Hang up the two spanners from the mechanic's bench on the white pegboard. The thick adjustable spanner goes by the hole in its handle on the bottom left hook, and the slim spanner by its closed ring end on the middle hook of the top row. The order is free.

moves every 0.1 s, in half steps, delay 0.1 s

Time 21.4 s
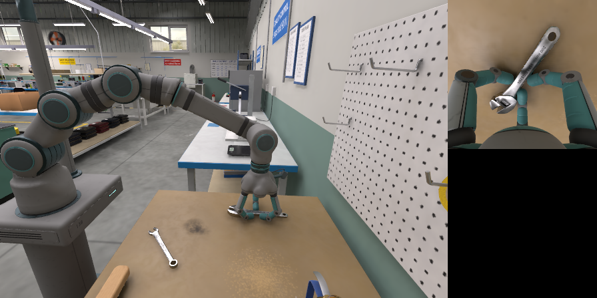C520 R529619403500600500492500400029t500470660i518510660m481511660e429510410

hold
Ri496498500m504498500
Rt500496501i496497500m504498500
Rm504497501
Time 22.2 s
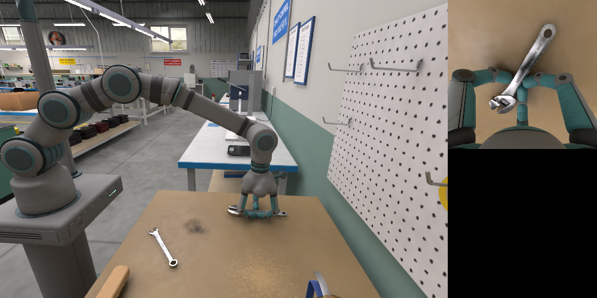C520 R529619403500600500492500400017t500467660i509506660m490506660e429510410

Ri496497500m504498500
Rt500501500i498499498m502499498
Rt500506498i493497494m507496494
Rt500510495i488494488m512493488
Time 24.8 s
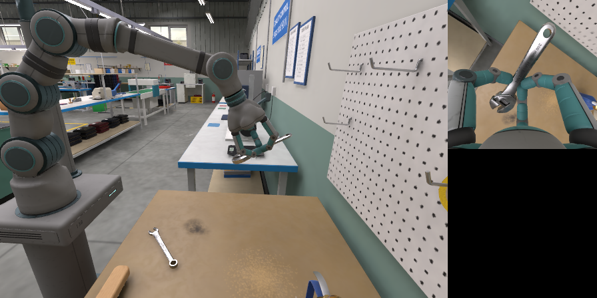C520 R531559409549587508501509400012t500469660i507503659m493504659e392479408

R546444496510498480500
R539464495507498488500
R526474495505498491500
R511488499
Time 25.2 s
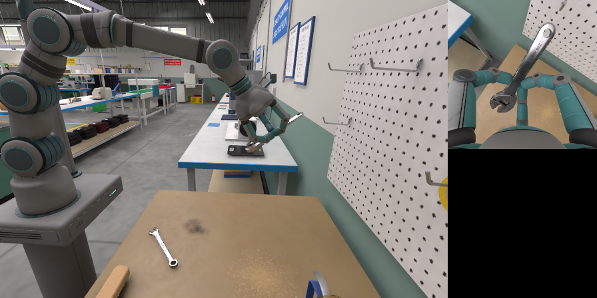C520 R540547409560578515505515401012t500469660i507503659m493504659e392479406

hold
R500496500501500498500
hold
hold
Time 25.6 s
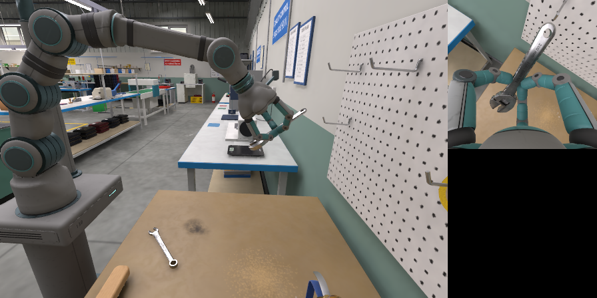C520 R542546409562577516506516401012t500469660i507503659m493504659e393479406

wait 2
R504498501499502502500
R513498500498502503500
R526496500495504506500
R537494498494506508500
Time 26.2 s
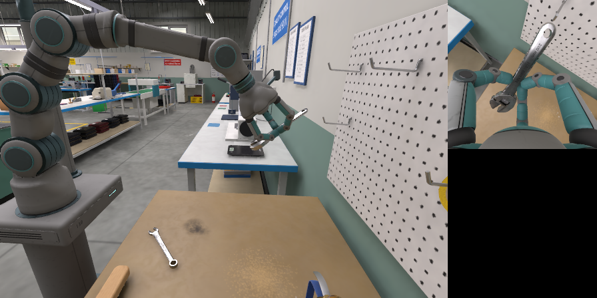C520 R543546408561578515504515401012t500469660i507503659m493504659e394480406

R541494499493506509500
R540494498492506507500
R530494501494506505500
R517496501
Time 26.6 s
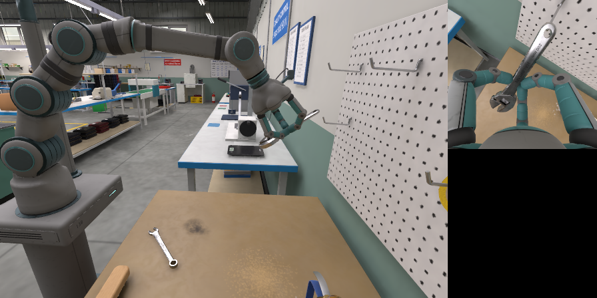C520 R553545408557582507499510400012t500469660i507504659m493504659e407487409

R508496499499502502500
R503496500
hold
hold
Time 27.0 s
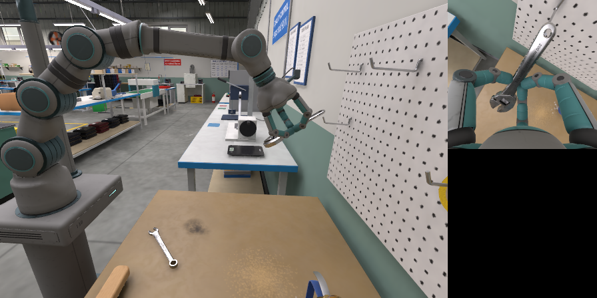C520 R554545408555583505497508400012t500469660i507503659m493504659e408488409

hold
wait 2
R505504496
R508508493
R508512496
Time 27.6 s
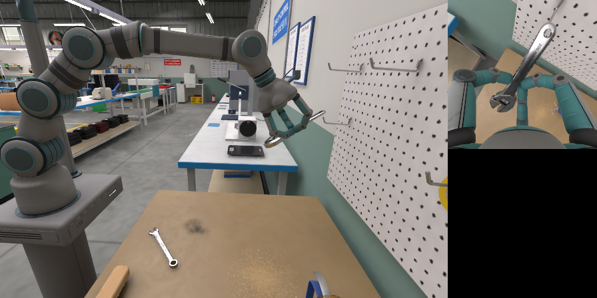C520 R555546407555583505497508400012t500469660i507503659m493504659e409488409

R507510498
R506514499501498498500
R508516499501498496500
R513522500499500484500
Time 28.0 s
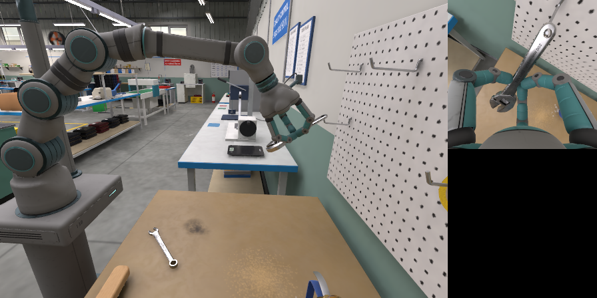C520 R557549407557582506498509400012t500469660i507503659m493504659e410489409

R517526498498500473500
R517526498498500470500
R520526498498500470500
R521524499499500469500
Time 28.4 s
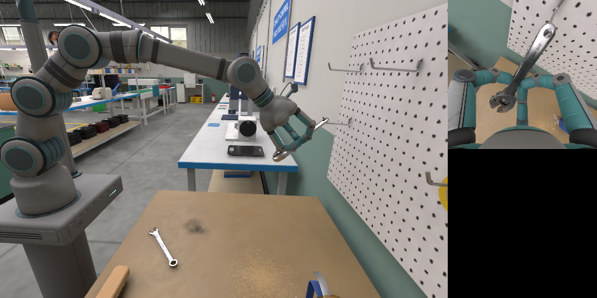C520 R562555407572569505500507400012t500469660i507503659m493504659e406487409

R522522497499498469500
R520514498500498474500
R516508499500498480500
R513504500499498484500
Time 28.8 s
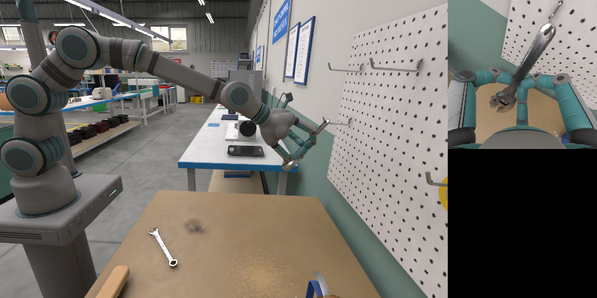C520 R566558406583556506502507400012t500469660i507503659m493504659e405488408

R511506499498500486500e495532496
R514504498500500487500e491548495
R513506500501498486500e489558494
R511506499501498486500e491558495
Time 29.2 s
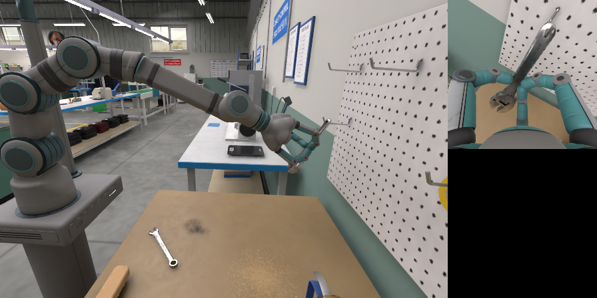C520 R570559406589546507504507400012t500469660i507503659m493504659e404497408

R512504497500498487500e492558497
R514506498500498487500e495564496
R520508498501496483500e498574496
R522508497499496479500e502582497
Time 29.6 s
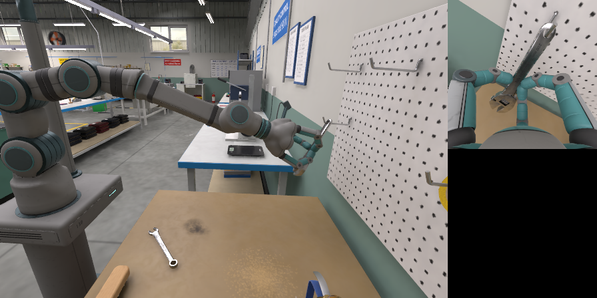C520 R573560406593536508507506400012t500469660i507503659m493504659e403511407

R525506497500496477500e506584499
R528504499500496477500e513574500
R528504497499498479500e517558501
R525502497498500480500e519546502
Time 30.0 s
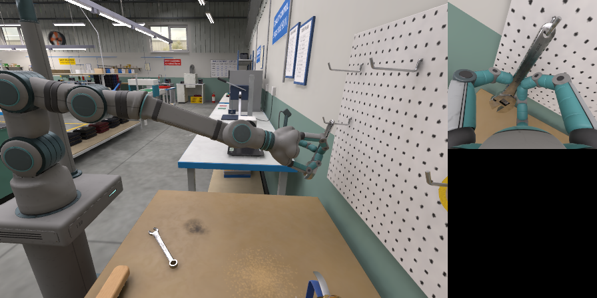C520 R579562406597523511510505401012t500469660i507503659m493504659e405523407

R518502496499500484500e516528502
R511502499500500490500e512512501
R506500499499502494500e507504501
hold
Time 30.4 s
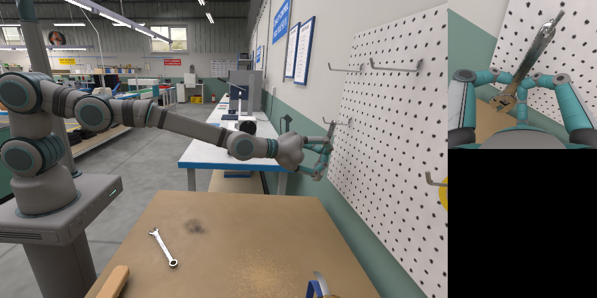C520 R582562405599513510510503401012t500469660i507503659m493504659e408530407

R500498500
hold
Ri488494489
Rt500506497i497499494m503498495
Rt500501500i511507500m489507500
Rt500498501i520512502m480511502
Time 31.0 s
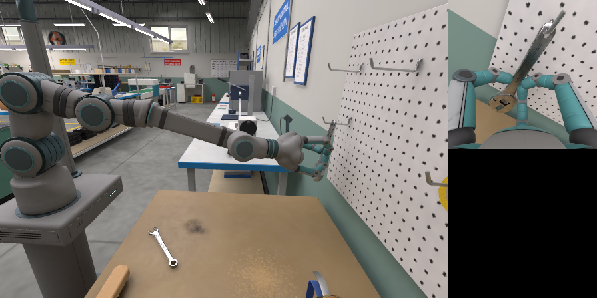C520 R583562405599513510509503400012t500469660i507504659m493504659e408530407

Ri521511503m479511503
hold
Ri505503501m495503501
hold
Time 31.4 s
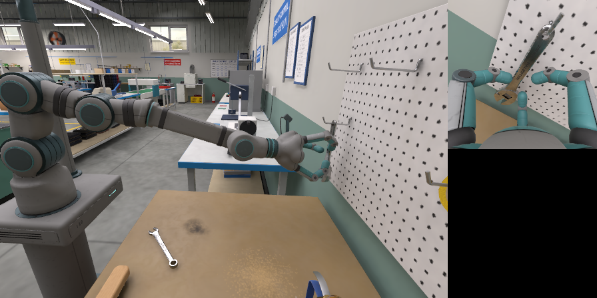C520 R583561405599513510509503400045t500467661i528516661m473516660e408530407

hold
R500502500
hold
hold
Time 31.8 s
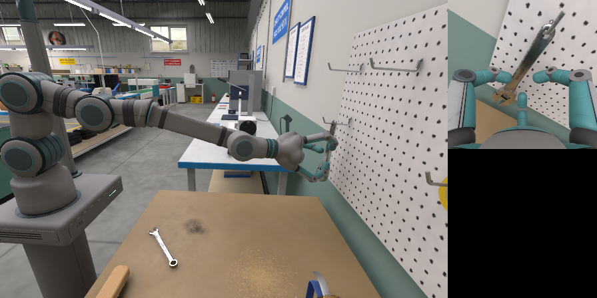C520 R583562405599513510509503400047t500467661i529517661m471517661e408530407

hold
Re501492498
Re506480499
Re507470501
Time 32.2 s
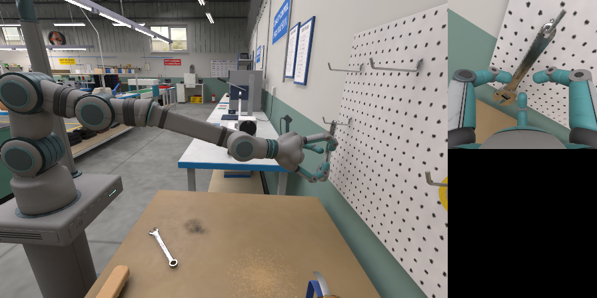C520 R583562405599513510509503400047t500467661i529517661m471517661e409529407

Re508468499
Re508470499
Re508472499
Re510472500
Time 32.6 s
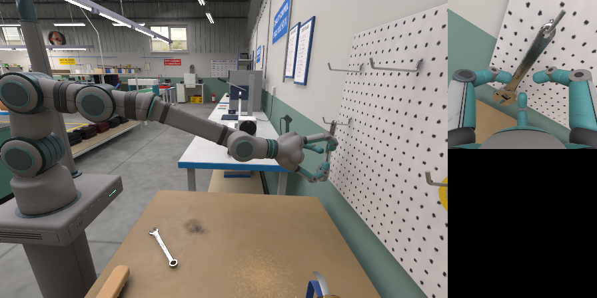C520 R583562405599513510509503400047t500467661i529517661m471517661e410523408

Re510472500
Re510472500
Re510474500
Re510476500
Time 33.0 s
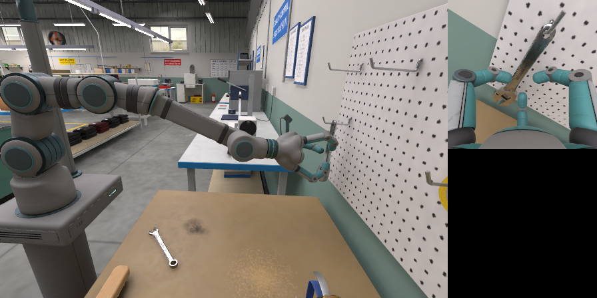C520 R583562405599513510509503400047t500467661i529517661m471517661e413516408

Re510476500
Re510478500
R497498500i499499499e506480499
R490498500t500504498i493496496m506496496e497482500
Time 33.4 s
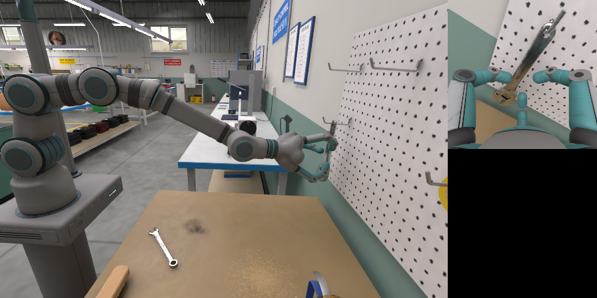C520 R582562405599513510509503400047t500467661i529517661m471517661e414511408

R478498498t500501500i498499499m501499499
R464494497497502500500t500505497i492496496m508495496
R452490496496502505500t500498501i501500501m499501501
R444486500499500512500t500503498i494497497m506497497
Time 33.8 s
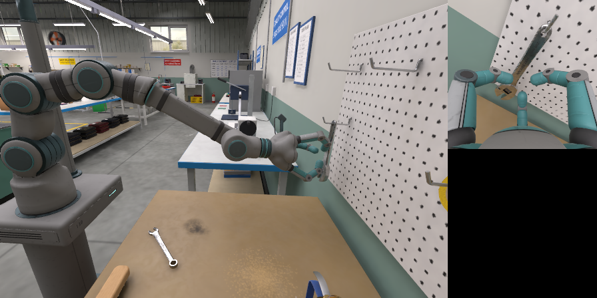C520 R576561405599513509509502400036t500471659i523513658m477513658e411507408

R438482502500500520500t500499502i504502503m496502503
R434478504499498530500
R428478502500500536500
R422486493503504538500
